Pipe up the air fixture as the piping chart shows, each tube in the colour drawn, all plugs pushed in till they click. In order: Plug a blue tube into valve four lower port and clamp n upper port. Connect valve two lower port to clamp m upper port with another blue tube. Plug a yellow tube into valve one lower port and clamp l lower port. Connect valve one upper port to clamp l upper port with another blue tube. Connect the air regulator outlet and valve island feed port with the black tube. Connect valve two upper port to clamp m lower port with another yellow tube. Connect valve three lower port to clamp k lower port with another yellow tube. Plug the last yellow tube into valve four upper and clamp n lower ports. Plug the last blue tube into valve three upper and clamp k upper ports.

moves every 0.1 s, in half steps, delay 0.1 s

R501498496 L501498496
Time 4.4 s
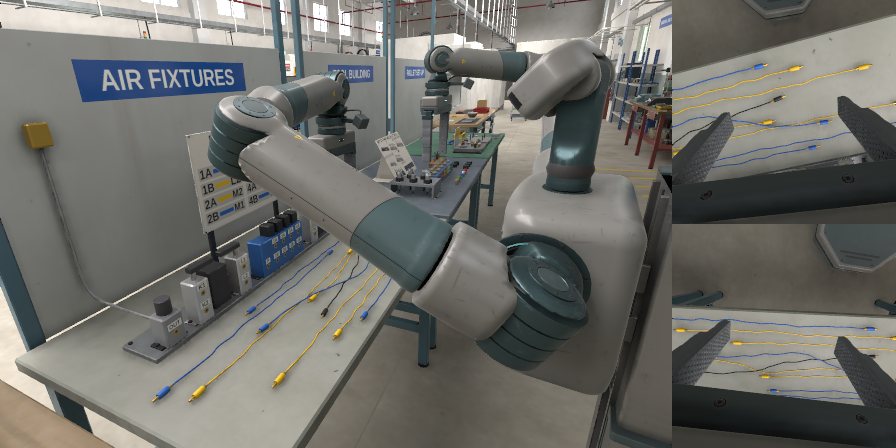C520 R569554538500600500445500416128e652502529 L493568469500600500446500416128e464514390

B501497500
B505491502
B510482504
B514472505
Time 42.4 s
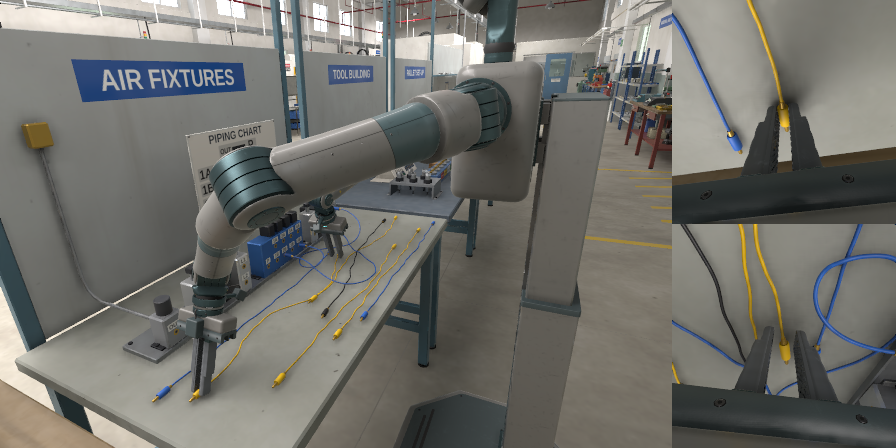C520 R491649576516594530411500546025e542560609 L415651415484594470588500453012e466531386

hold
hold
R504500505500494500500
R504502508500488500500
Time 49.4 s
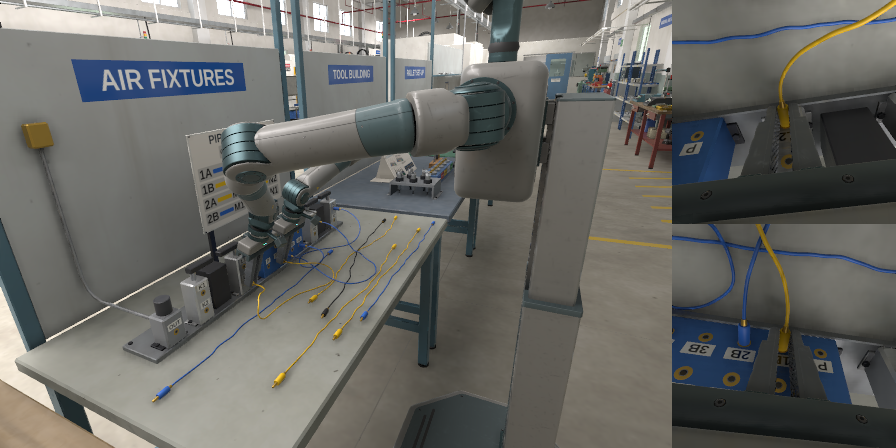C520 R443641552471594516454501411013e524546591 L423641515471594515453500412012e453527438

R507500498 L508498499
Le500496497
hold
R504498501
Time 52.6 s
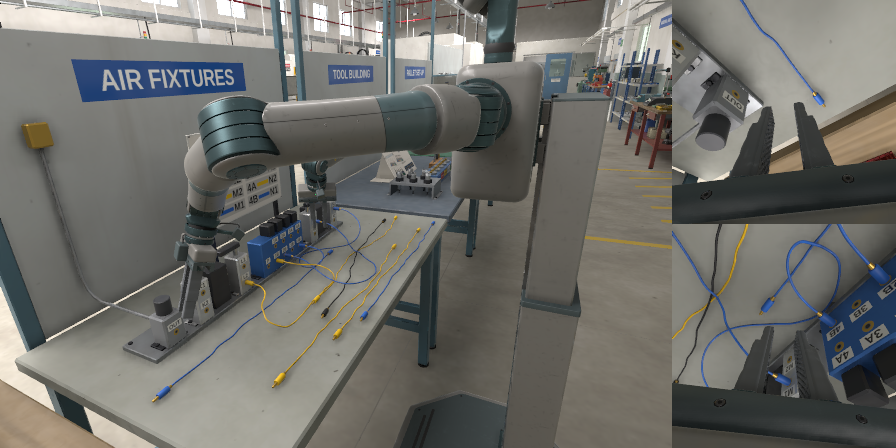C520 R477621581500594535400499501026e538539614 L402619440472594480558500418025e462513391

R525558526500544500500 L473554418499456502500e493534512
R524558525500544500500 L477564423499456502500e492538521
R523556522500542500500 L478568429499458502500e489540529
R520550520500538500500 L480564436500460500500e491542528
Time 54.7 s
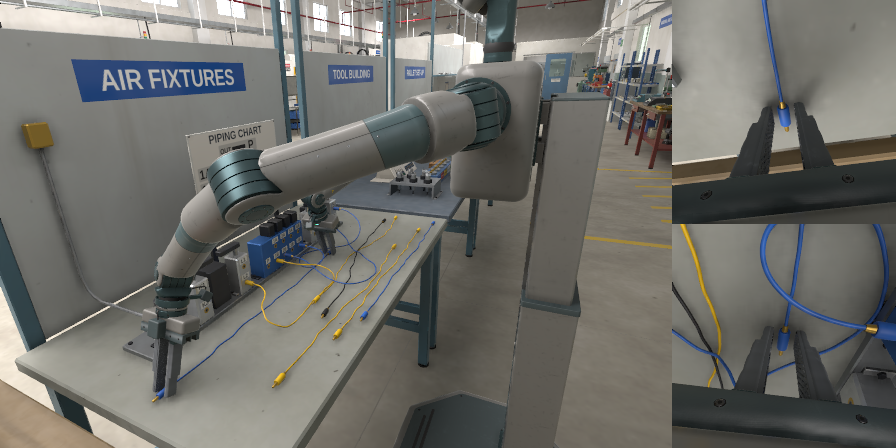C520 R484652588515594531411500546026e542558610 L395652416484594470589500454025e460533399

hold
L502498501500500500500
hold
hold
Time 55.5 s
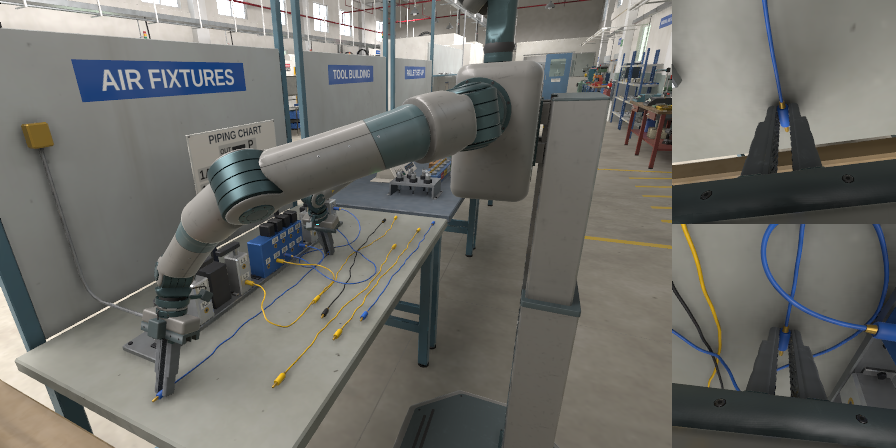C520 R484651588516594531411500546013e542558610 L395651416484594470589500454012e460533399

R490432483500472500500 L524420545500528500500
R489430482500462500500 L528416560500536500500e501444481
R489432482500458500500 L529416566500540500500
R489434482500458500500 L528420570500542500500
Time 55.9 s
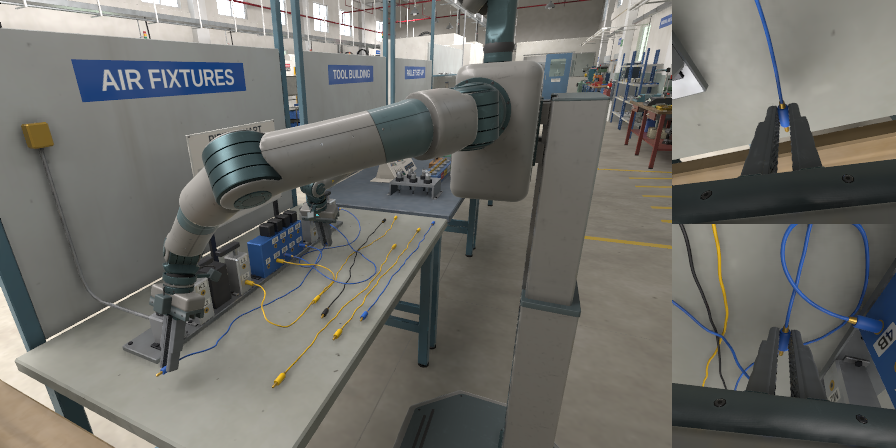C520 R482640585511594533406499533013e540551612 L398638423479594473581501442012e461524393

R487434483500458500500 L529426571500544500500e506472485
R487434481501456498500 L533438576500544500500e504488491
R485436479500456500500 L535450580500544500500
R483444475500456500500 L536464586500544500500
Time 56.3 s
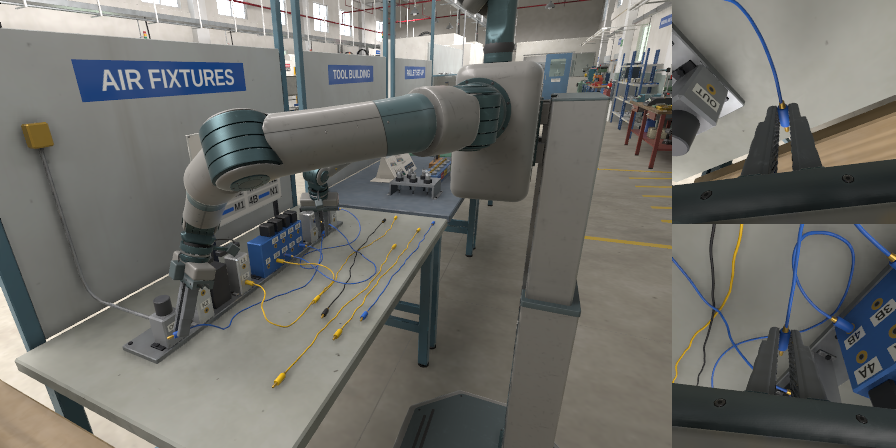C520 R480629582503594534401499510013e539543614 L402627434473594478565501424012e463518390

R480452473500458500500 L537474592500544500500
R475460467500458500500 L539486598500544500500
R471470461500456500500 L540492601500544500500
R467480454500456500500 L541498602500544500500
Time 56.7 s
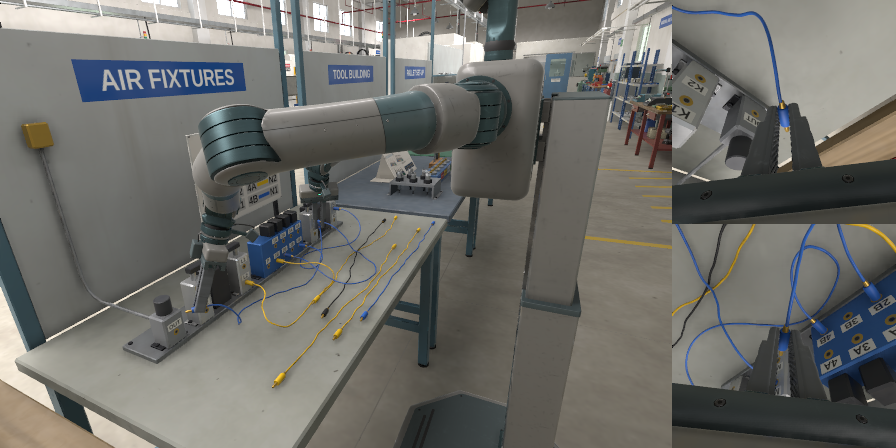C520 R475619577492594534402499480013e537536614 L409621452468594487540501408013e462516392

R464488451500456500500 L543498601500544500500e479496549
R462494447500456500500 L543498601502544501500e479494556
R462496447500456503500 L543496601502544501500e479496556
R462496447500456503500 L544496602500544500500
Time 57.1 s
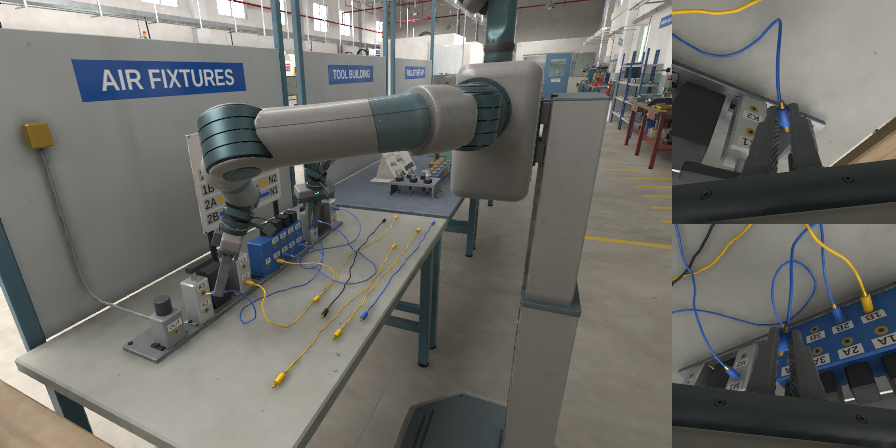C520 R469617568484594531411500454013e533534611 L416621470465594496513501401013e458516400

R460498446499456502500 L544498602500544500500
R460502446500456500500 L544500602500544500500
R460508446500456500500 L541500602500544500500
R464514448500458503500 L541500602502542501500
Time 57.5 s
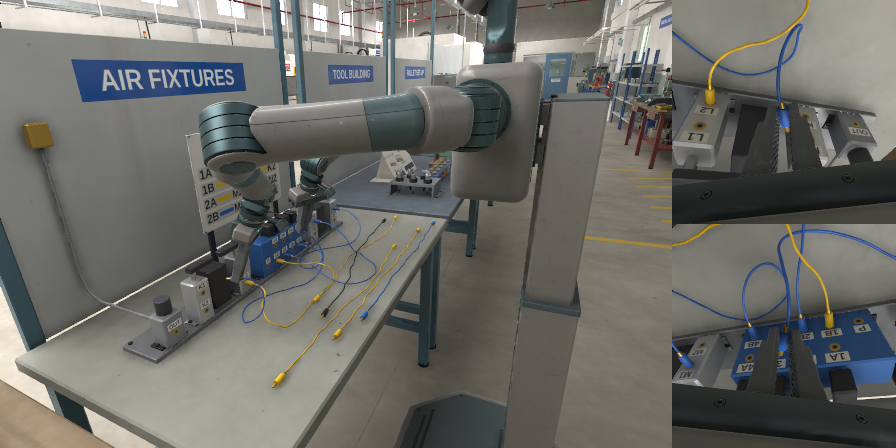C520 R461617559476594526427500432013e529533606 L423621487465594505486500401013e455516410

R464520451499458502500 L541504600502542501500
R465534460499462502500e493510482 L532516591500538500500e489510569
R465544470500468500500e489528472 L522528578500532500500e494516565
R467540488 L501532556500520500500e494516552
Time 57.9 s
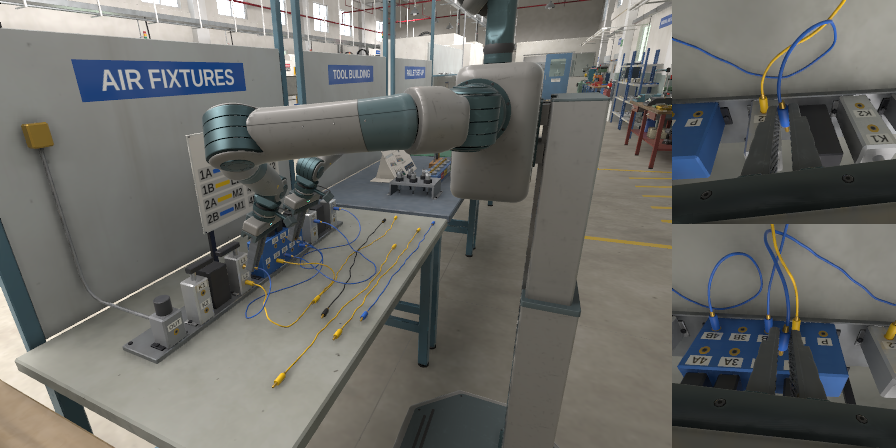C520 R455620551470593520444500417013e526534601 L429621503467593513464500407013e453517421

R470530503502492501500 L486526532
R480514507 L484512515
R494504505499498502500
L502498501
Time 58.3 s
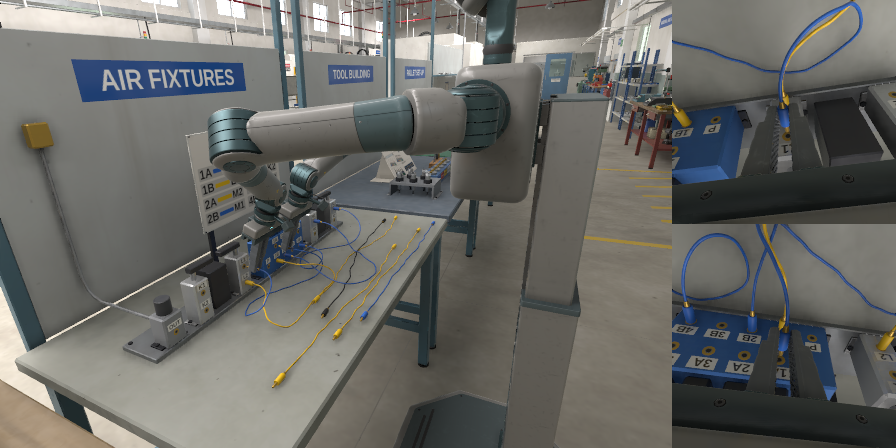C520 R448627549468593517454500411013e525538598 L428627512469594517453500412013e452519428

hold
hold
hold
hold
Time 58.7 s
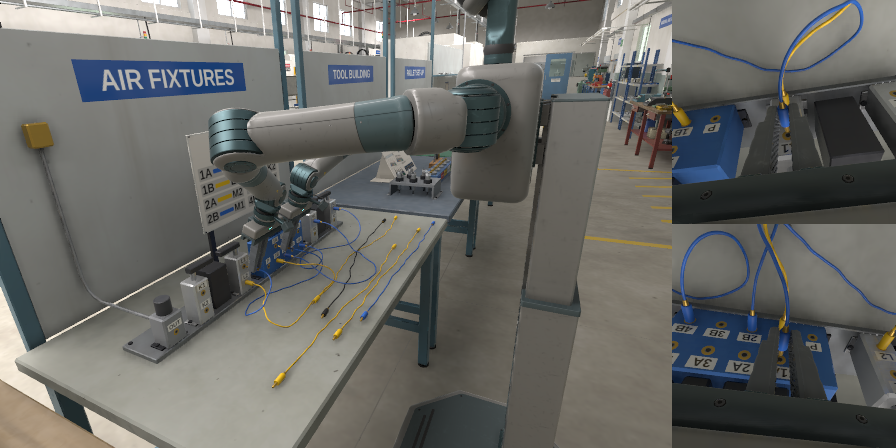C520 R448627550468593516454499411013e525538598 L428627513469593517453500412013e452519429

hold
L503498500
hold
R502498501
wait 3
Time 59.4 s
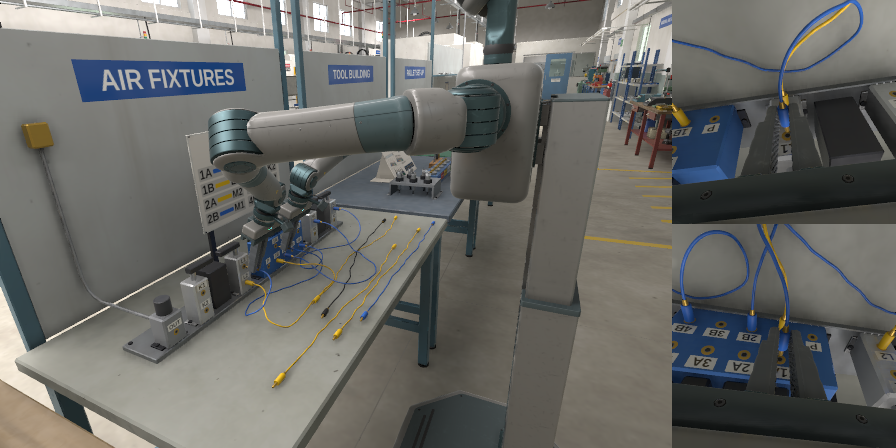C520 R448627550468593516454499411013e525538598 L428627512469593517453500412013e452519428

R498498503 L498498503
R492498507 L492498507
R488498509 L490498510
R486498509502500501500 L487498511
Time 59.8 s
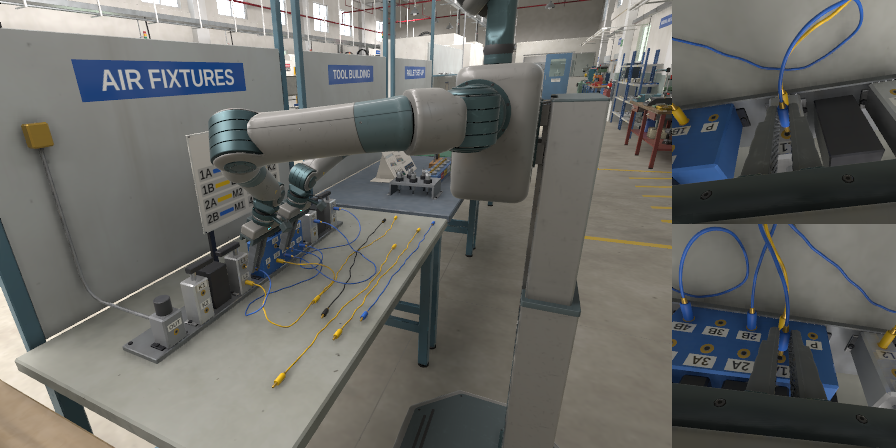C520 R447627550468593516454499411013e525538598 L427627513469593517453500412013e452520429

R482498511 L482498511
R478498513 L478496513
R470500517 L469498519
R467500518 L466500520
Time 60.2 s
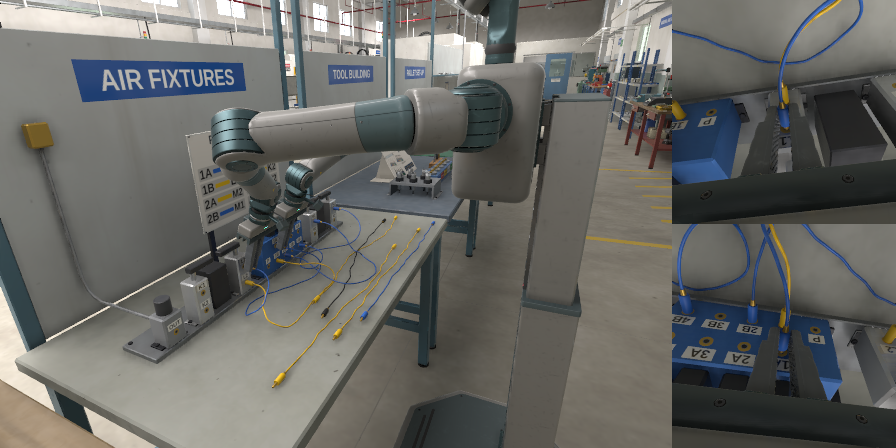C520 R444627552468593516454500411013e524538597 L425627515469594517453500411013e452520431

R468498516 L470500517
R471498516
hold
R482500511 L482500511
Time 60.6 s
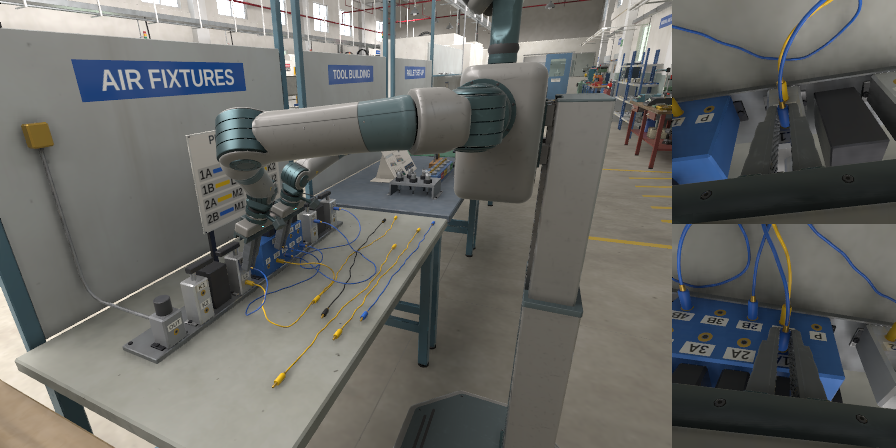C520 R443627552470594516454501411013e523538595 L423627515471594515454500411013e452520433

R494500505 L494500505
R506500499 L506500499
R507498498 L507498498
R507498498 L507498498
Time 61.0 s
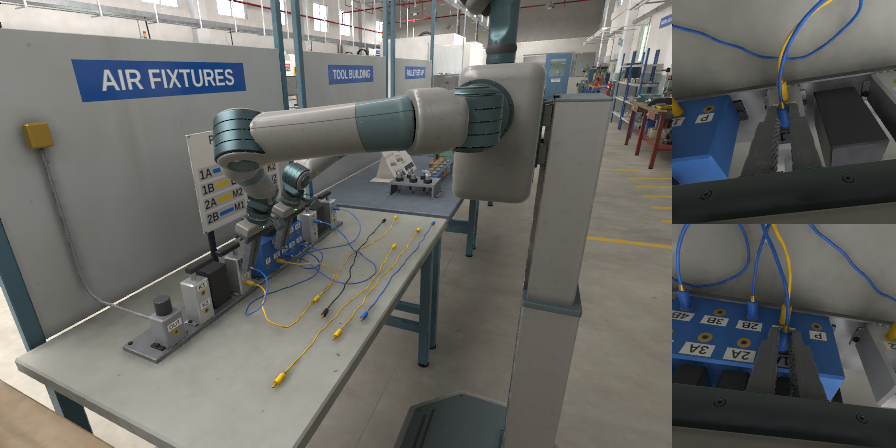C520 R443627552468593516454500411013e524538596 L423627515469594516454500411013e452520432

L506498499
R506498499
hold
hold
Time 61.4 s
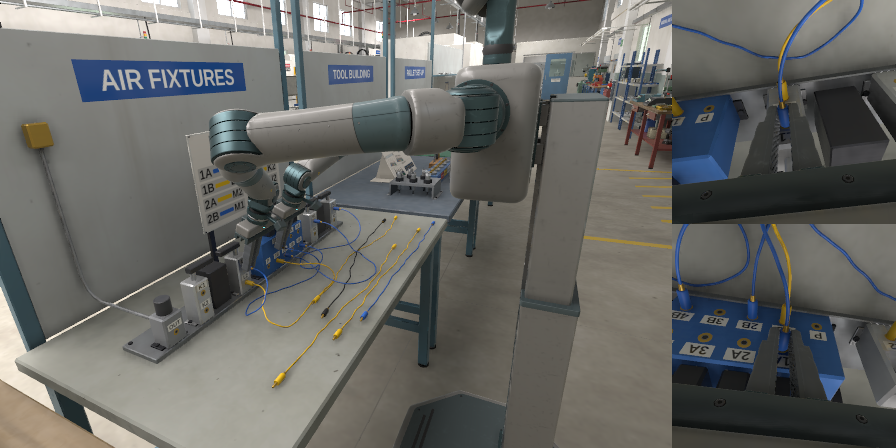C520 R443627552468593516454500411013e524538597 L423627515469594517453500411012e452520431

hold
R506498499500500500510 L506498499500502500510
hold
hold
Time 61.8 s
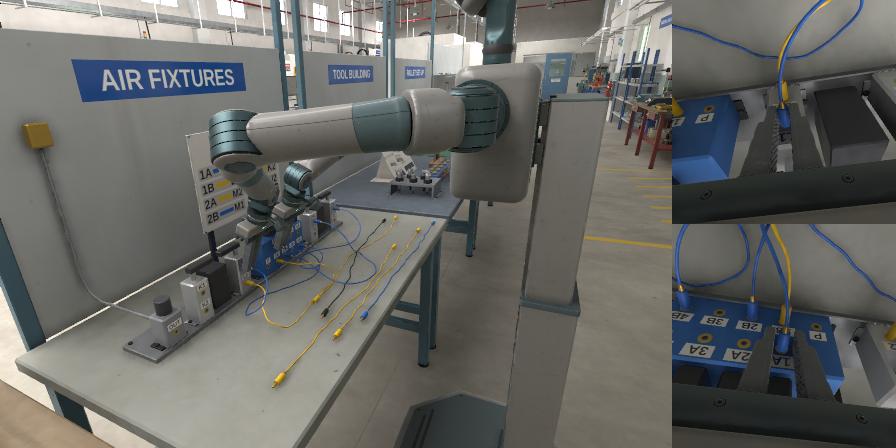C520 R443627552468593517454500411023e524538597 L424628515469593517453500412023e452520431

hold
R507486500 L506488499500498500500
R515466496 L512470497
R533452509500506500503 L524460491500492500500
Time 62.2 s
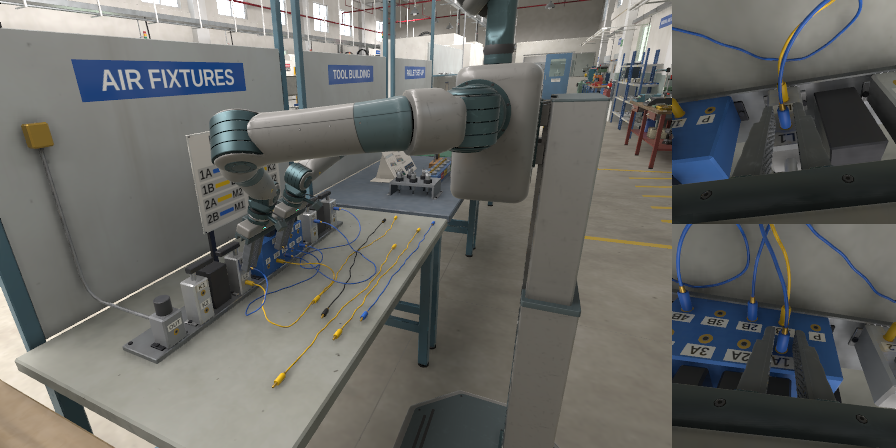C520 R444626552468593517454500411023e524538597 L424627515469594517453501412022e452520430

R557454537500516500500 L540464482500480500503
R575470570498526499500 L551476478500468500500
R586488593498530499500 L555486476500462500500
R590500604498534499500 L555494476500458500500e499502512
